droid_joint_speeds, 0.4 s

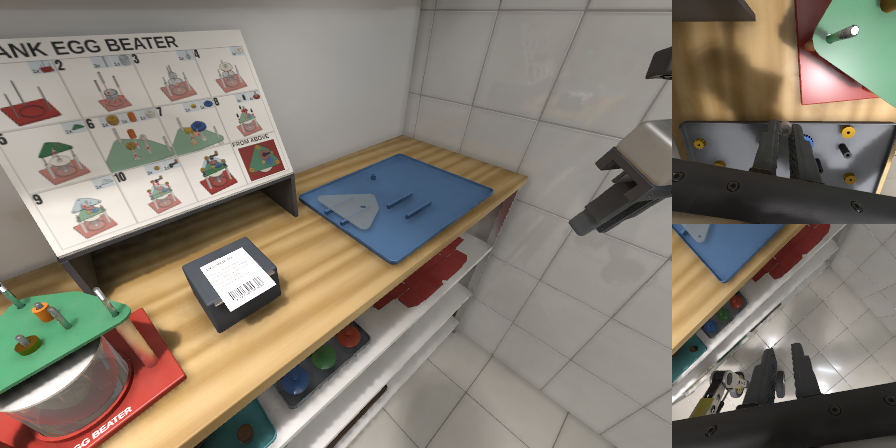R joints 110 78 -81 125 -82 95 39, 377 -298 228, 33 6 -94, 18 -98 0, 18. L joints 92 94 -79 108 -87 102 -49, 327 472 139, 0 1 -100, -89 -45 -1, 13. Torso joints 381. Base. Camera 127 -2 418, 80 -2 -60, -2 -100 0

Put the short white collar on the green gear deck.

[0.00, 0.00, 0.00, 0.00, 0.00, 0.00, 0.00, 0.84, 0.12, -0.18, 0.27, 0.53, 0.33, 0.27, 0.52, 1.00, 0.000, 0.000, 0.000, 0.000]
